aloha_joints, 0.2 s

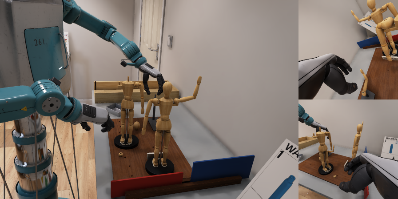R joints 10 54 -36 123 57 -42 34, 344 -133 983, -19 54 -82, 94 34 0, 33, tips 15 23 125, 24 71 126, 6 71 125. L joints 49 61 -71 114 25 -46 61, 482 239 992, 16 -9 -98, -97 19 -17, 36, tips 15 -21 124, 24 -72 125, 7 -73 125. Torso joints 439. Base. Camera 585 -727 1333, -12 92 -36, 99 15 6
[0.849, 1.058, -1.245, 1.986, 0.431, -0.806, 1.057, 0.37, 0.015, -0.021, 0.124, 0.024, -0.072, 0.125, 0.007, -0.073, 0.125, 0.172, 0.945, -0.633, 2.148, 1.001, -0.734, 0.600, 0.35, 0.015, 0.023, 0.125, 0.024, 0.071, 0.126, 0.006, 0.071, 0.125, 0.439, 0.000, 0.000, 0.000]

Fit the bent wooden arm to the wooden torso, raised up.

[0.779, 1.025, -1.204, 1.934, 0.357, -0.843, 1.206, 0.38, 0.015, -0.022, 0.124, 0.024, -0.072, 0.125, 0.007, -0.073, 0.125, 0.171, 0.945, -0.633, 2.148, 1.000, -0.734, 0.601, 0.35, 0.015, 0.022, 0.125, 0.024, 0.071, 0.126, 0.006, 0.071, 0.125, 0.439, 0.000, 0.000, 0.000]
